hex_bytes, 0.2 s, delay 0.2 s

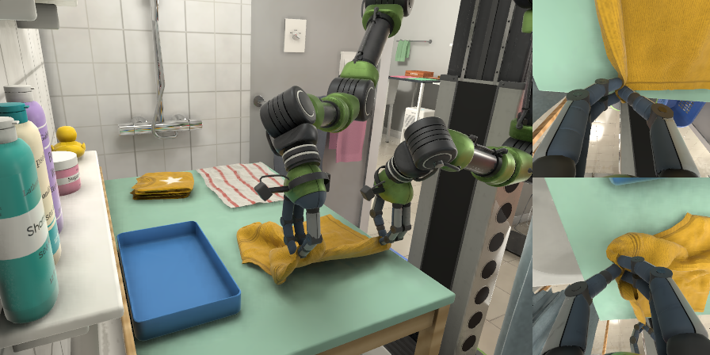R 70 338 575, 0 100 -1, -41 1 91, 0, tips 0 -8 145, 12 4 146, -12 5 146. L 269 387 717, 0 100 0, -42 0 91, 0, tips 0 4 145, 12 -7 147, -12 -7 146. Base. Camera 1238, 1 34 94, 100 -3 0

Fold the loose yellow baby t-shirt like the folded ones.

7FA77989583E818856FFF8008008008008008008008008007FF7B982A8108037F1FFF800800800800800800800800800800800800
